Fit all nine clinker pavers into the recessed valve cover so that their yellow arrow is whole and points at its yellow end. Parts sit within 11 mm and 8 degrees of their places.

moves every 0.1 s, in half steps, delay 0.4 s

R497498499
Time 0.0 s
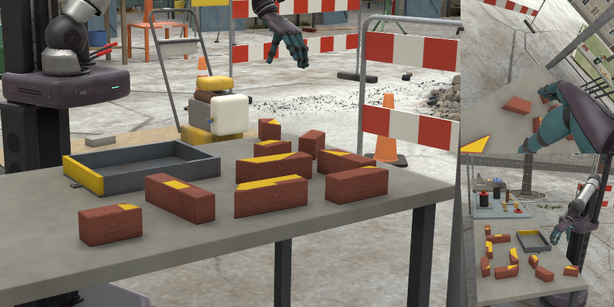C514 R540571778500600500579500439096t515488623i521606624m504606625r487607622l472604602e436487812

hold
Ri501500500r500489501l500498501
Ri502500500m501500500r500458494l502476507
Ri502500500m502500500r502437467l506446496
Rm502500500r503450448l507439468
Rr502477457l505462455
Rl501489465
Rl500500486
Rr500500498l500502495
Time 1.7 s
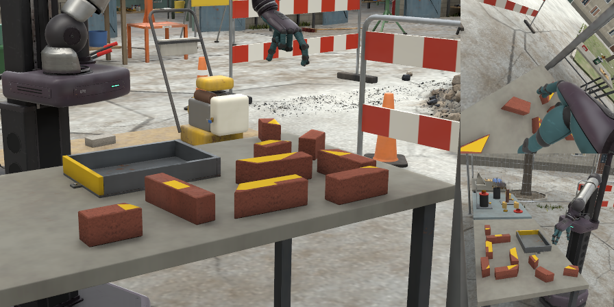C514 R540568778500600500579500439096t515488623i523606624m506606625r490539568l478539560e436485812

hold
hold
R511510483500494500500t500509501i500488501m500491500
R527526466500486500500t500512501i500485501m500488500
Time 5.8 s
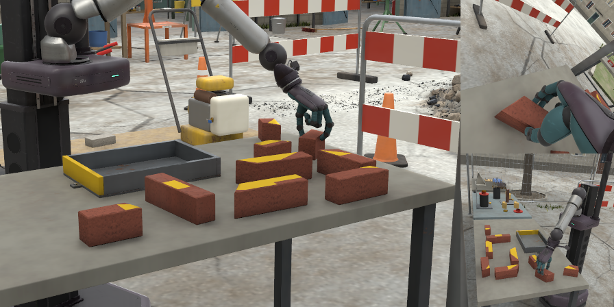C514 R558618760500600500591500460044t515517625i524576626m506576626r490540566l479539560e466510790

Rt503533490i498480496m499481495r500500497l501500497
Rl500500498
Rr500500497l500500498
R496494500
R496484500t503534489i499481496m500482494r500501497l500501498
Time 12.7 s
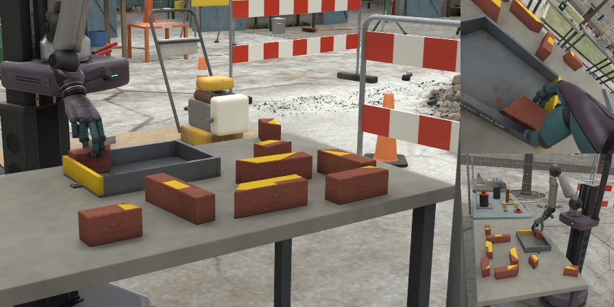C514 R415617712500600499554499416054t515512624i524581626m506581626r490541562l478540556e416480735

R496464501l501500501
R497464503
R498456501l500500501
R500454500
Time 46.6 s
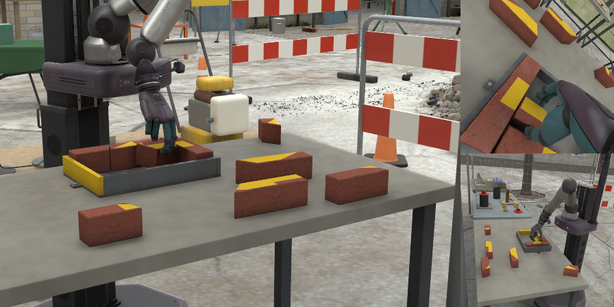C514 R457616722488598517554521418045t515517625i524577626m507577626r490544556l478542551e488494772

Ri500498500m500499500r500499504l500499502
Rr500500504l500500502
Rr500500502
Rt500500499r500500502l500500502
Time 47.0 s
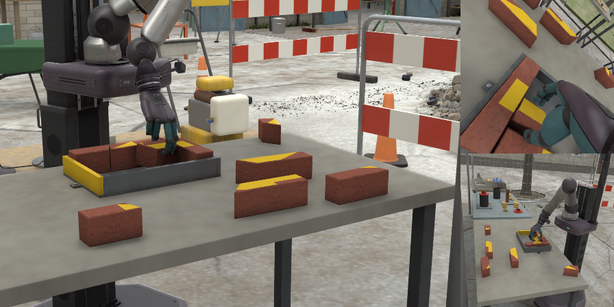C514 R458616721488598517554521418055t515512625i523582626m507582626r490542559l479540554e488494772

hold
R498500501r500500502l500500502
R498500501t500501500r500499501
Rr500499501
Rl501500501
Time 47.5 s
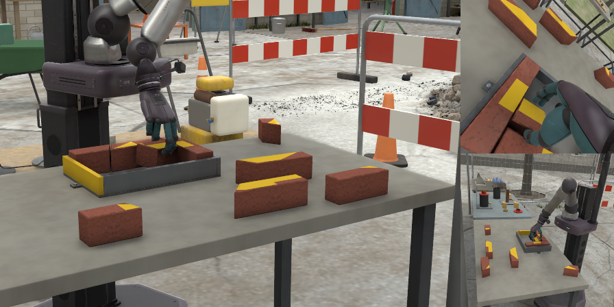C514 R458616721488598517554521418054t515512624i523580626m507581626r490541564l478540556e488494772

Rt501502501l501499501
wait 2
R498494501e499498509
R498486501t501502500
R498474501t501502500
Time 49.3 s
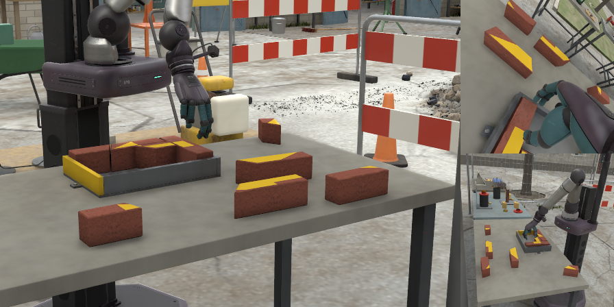C514 R483604713492599512551514415057t515511625i523583626m507583626r490540566l479539559e474480783

R646536456488508492500
R620544466491506493500
R588540477
R549526487497502497500
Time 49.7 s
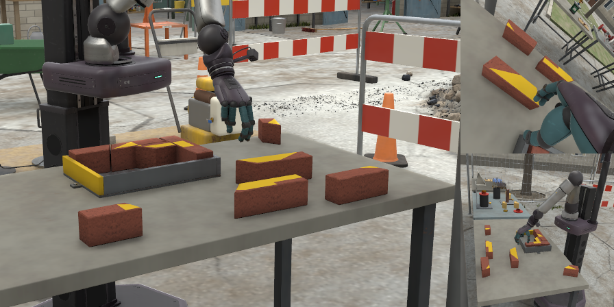C514 R509605705496600506549507413057t515511625i523583626m507583626r490540566l479539559e478483780

hold
hold
hold
hold
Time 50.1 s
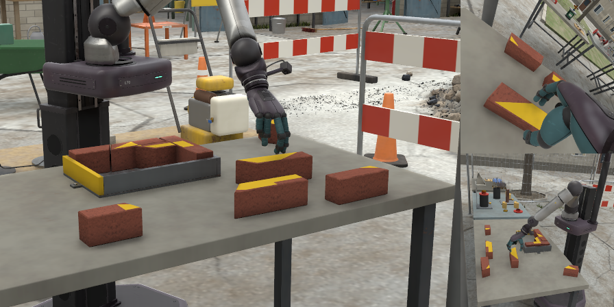C514 R528612700499600501546502411057t515511625i523583626m507583626r490540566l479539559e490497782

R499510496499500498500
R499520496
R498528494
R499530496499502498500e505508474
R497524499e509514490
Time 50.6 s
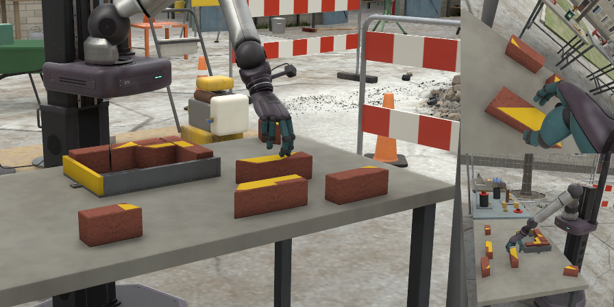C514 R530613699499600500546501411057t515511625i523583626m507583626r490540566l479539559e492501783

Rt500506500i500494500m500494500e510518505
R497506499t500512500i500488500m500488500
R497504499t500512500i500488500m500487500
Rt500507500i500496500m500499500
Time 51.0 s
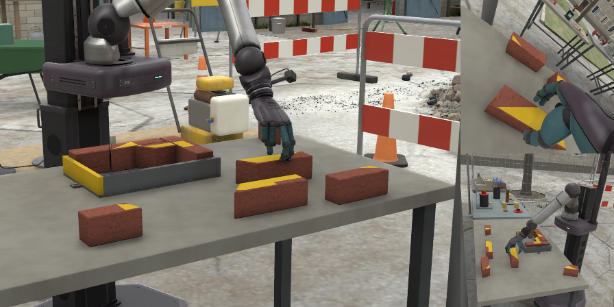C514 R530616698500600500546500411057t515511625i523583626m507583626r490540566l479539559e493501778

Rt500512498i499496499m499495498r500500499l500500499
Rt502525493i499490497m499489495r500500497l500500498
R496502501t503534489i498483496m499483494l501500497
Rr500500497
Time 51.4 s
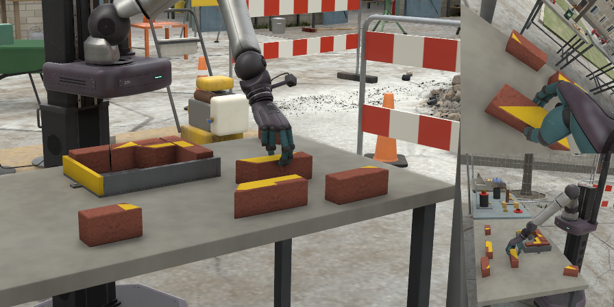C514 R530618698501600500545499411044t515517625i524576626m507576626r490540566l479539559e494503779

Rt503534489i499482496m500482494r500500497l501501497
Rt503534490
Rr500500497l500500498
Rr500500497l500500498
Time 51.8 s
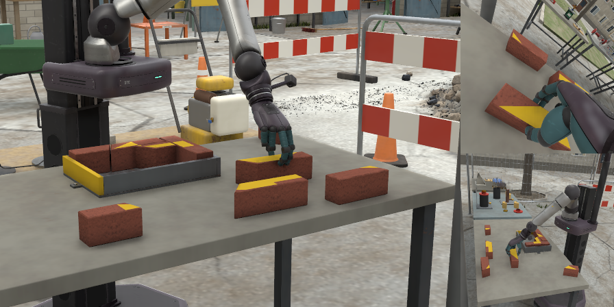C514 R530619698501600500545499411042t515518624i523576625m506576625r490540564l479539557e494503779

hold
Re497492486
Rr499501498l500501499e486478463
Re479468452
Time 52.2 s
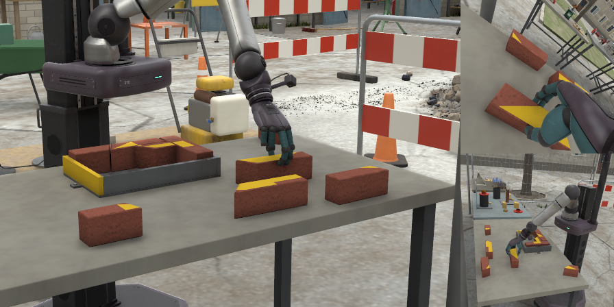C514 R530619698501600500545500411042t515519624i524575625m507576625r491540560l479539554e494503779

Re480474454
Rr500501499l500501499e486482469
hold
Re495494487
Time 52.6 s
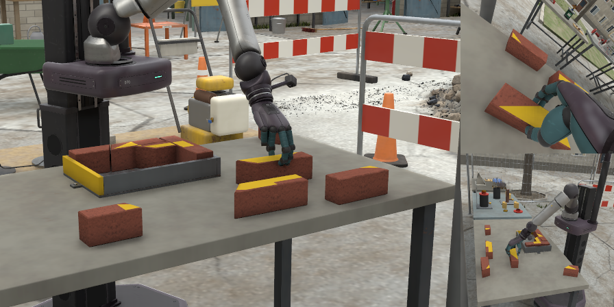C514 R530619698501600500545499411042t515519624i524576625m507576625r490540558l479540552e493502777

Rr500502499
hold
hold
Re499498492
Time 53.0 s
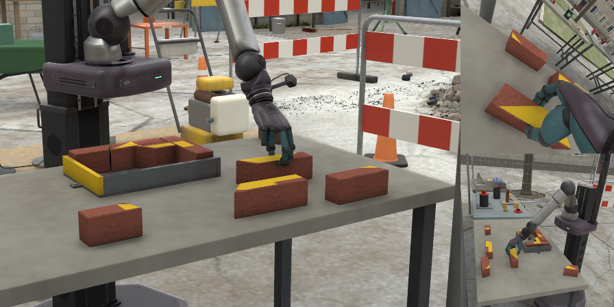C514 R530619698501600500545499411042t515519624i524576625m507576625r490541557l478541551e490498771

R497498503
R497486503
R494468502e477470490
R490438502500504500500e460448490
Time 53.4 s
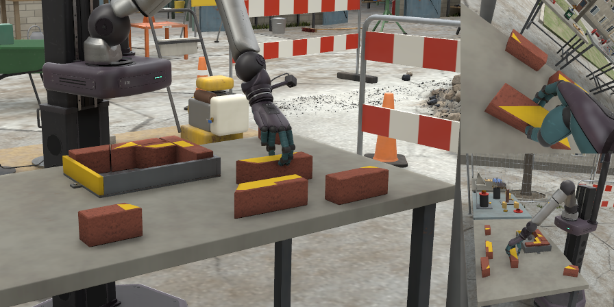C514 R530619698500600500545499411042t515519624i524576625m507576625r490543556l478541551e490498770

R482408498499512498500e444428500
R462384502499528498500e434420519
R442384505499546498500t504534489e439430543
R423410506497566499500e462456562
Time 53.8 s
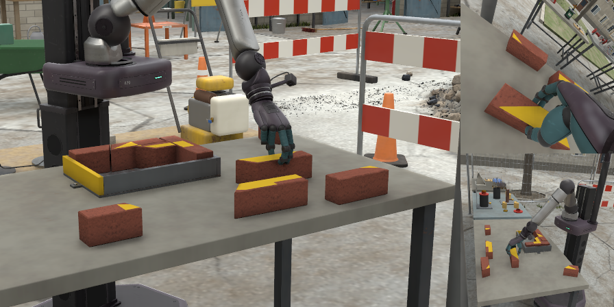C514 R530617699500600500545500411042t515518624i524575625m507576625r490543556l478541551e489496769

R408440506496580500500e482482565
R402468506494588500500e499502558
R398482503494590500500e509514546
R396490504494592502500e517520532
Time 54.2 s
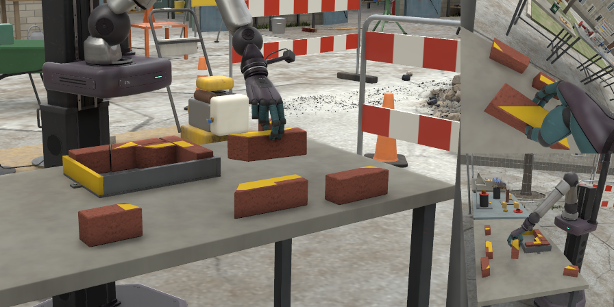C514 R524601699501600499529498404042t516518624i524575625m507576625r490543556l478541551e480485773

R396492504494592502500e518522519
R396494504493592505500e519522505
R396494504493590505500e521522492
R396494502496590506500e522522481
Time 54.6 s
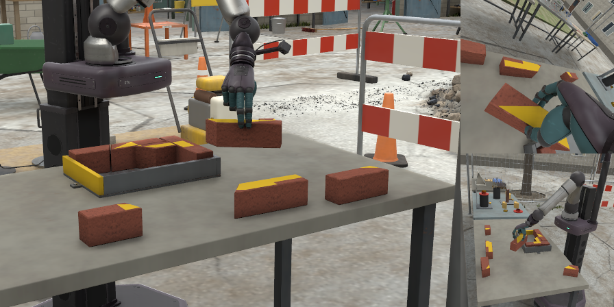C514 R509596700500600496482496402042t516518624i524575625m507575625r490543556l478541551e478483783

R396494502496592506500e523522472
R396494502496592506500e522524462
R396494504496592506500e520524452
R396492502498590507500e517522444
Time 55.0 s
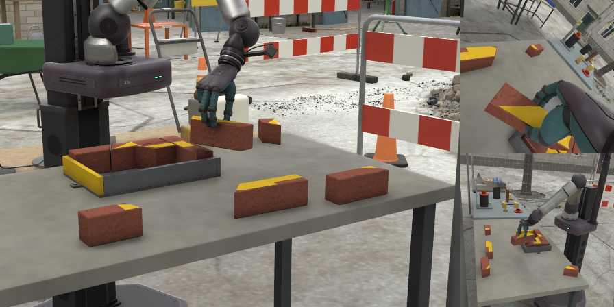C514 R492596701496600494436493424042t516518624i524575625m507575625r490543556l478541551e481486786

R396494502500590506500e517524433
R396494502500590506500e513524424
R397494501500590506500e509524417
R396494502500590506500e501522409
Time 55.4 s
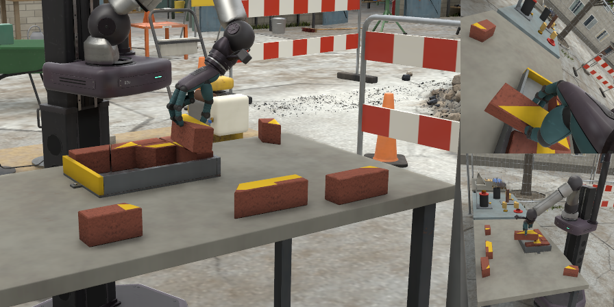C514 R476596701490599496407489466042t516518624i524575625m507575625r490543556l478541551e485490781

R396494502502590506500
R396494502504590505500
R398494503504588505500
R405496503504582505500
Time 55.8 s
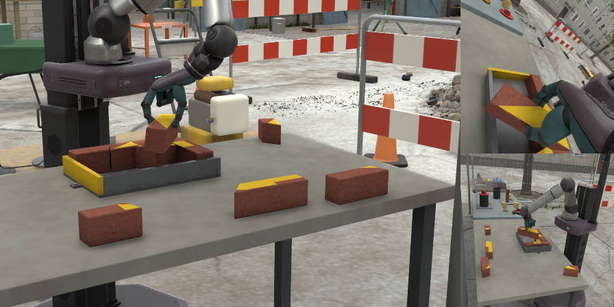C514 R459597702486599502402486516042t516518624i524575625m507575625r490543556l478541551e487493769

R415500503504572505500
R436508501503556503500
R456512502503538501500
R477510501
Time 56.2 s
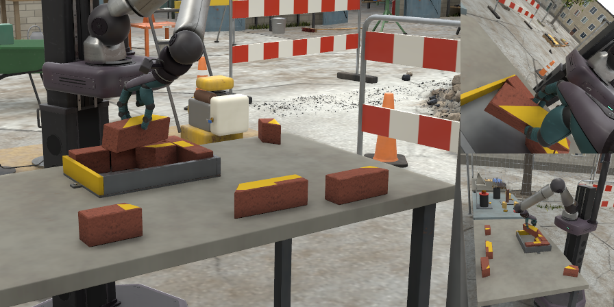C514 R442597703487599511423483561042t516518624i524575625m507575625r490543556l478541551e486497754

hold
hold
hold
hold
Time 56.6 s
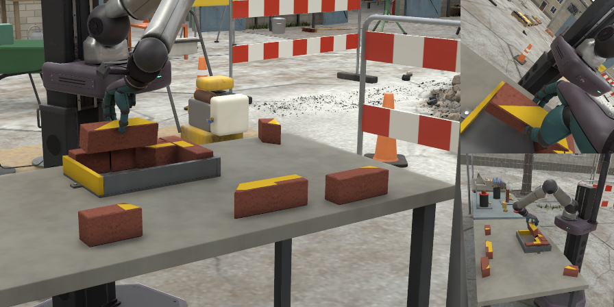C514 R432599703489598516446480582042t517518624i524575625m507575625r490543556l478541551e482501740

hold
R499492503
hold
R501492502
